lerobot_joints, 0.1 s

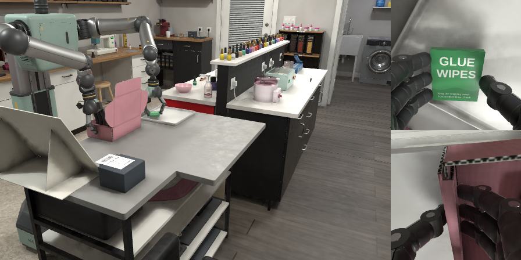R joints 94 34 -114 113 -67 -15 76, 490 -153 46, 17 0 -99, 0 100 0, 4, tips 0 -13 145, 23 9 146, 0 9 146, -23 9 146. L joints 99 32 -123 91 -61 6 0, 560 217 39, 1 -1 -100, 85 53 1, 51, tips 0 35 145, 23 -34 147, 0 -34 147, -23 -33 147. Torso joints 737. Base. Camera 1508 -1204 588, -41 84 -36, 90 44 1
{"right_j1.pos": 93.5, "right_j2.pos": 34.5, "right_j3.pos": -113.5, "right_j4.pos": 113.0, "right_j5.pos": -66.5, "right_j6.pos": -15.0, "right_j7.pos": 76.2, "right_grip.pos": 3, "right_thumb_x.pos": 0.0, "right_thumb_y.pos": -12.7, "right_thumb_z.pos": 144.6, "right_index_x.pos": 23.0, "right_index_y.pos": 8.7, "right_index_z.pos": 146.2, "right_middle_x.pos": 0.0, "right_middle_y.pos": 8.6, "right_middle_z.pos": 145.8, "right_ring_x.pos": -23.0, "right_ring_y.pos": 9.3, "right_ring_z.pos": 145.8, "left_j1.pos": 98.8, "left_j2.pos": 32.3, "left_j3.pos": -123.3, "left_j4.pos": 91.3, "left_j5.pos": -60.6, "left_j6.pos": 6.3, "left_j7.pos": 0.4, "left_grip.pos": 40, "left_thumb_x.pos": 0.0, "left_thumb_y.pos": 35.0, "left_thumb_z.pos": 144.8, "left_index_x.pos": 23.0, "left_index_y.pos": -34.3, "left_index_z.pos": 146.5, "left_middle_x.pos": 0.0, "left_middle_y.pos": -33.5, "left_middle_z.pos": 146.8, "left_ring_x.pos": -23.0, "left_ring_y.pos": -32.8, "left_ring_z.pos": 146.9, "t1.pos": 736.9, "forward.pos": 0.0, "left.pos": 0.0, "turn_left.pos": 0.0}

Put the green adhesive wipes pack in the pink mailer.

{"right_j1.pos": 93.5, "right_j2.pos": 34.4, "right_j3.pos": -113.5, "right_j4.pos": 113.0, "right_j5.pos": -66.5, "right_j6.pos": -15.0, "right_j7.pos": 76.3, "right_grip.pos": 0, "right_thumb_x.pos": 0.0, "right_thumb_y.pos": 8.1, "right_thumb_z.pos": 133.8, "right_index_x.pos": 23.0, "right_index_y.pos": -1.7, "right_index_z.pos": 142.3, "right_middle_x.pos": 0.0, "right_middle_y.pos": -4.6, "right_middle_z.pos": 139.7, "right_ring_x.pos": -23.0, "right_ring_y.pos": 0.5, "right_ring_z.pos": 142.9, "left_j1.pos": 99.2, "left_j2.pos": 32.6, "left_j3.pos": -122.7, "left_j4.pos": 92.4, "left_j5.pos": -61.4, "left_j6.pos": 6.0, "left_j7.pos": 2.8, "left_grip.pos": 28, "left_thumb_x.pos": 0.0, "left_thumb_y.pos": 29.6, "left_thumb_z.pos": 144.6, "left_index_x.pos": 23.0, "left_index_y.pos": -31.8, "left_index_z.pos": 146.2, "left_middle_x.pos": 0.0, "left_middle_y.pos": -30.9, "left_middle_z.pos": 146.4, "left_ring_x.pos": -23.0, "left_ring_y.pos": -29.1, "left_ring_z.pos": 146.5, "t1.pos": 737.0, "forward.pos": 0.1, "left.pos": 0.1, "turn_left.pos": 0.0}
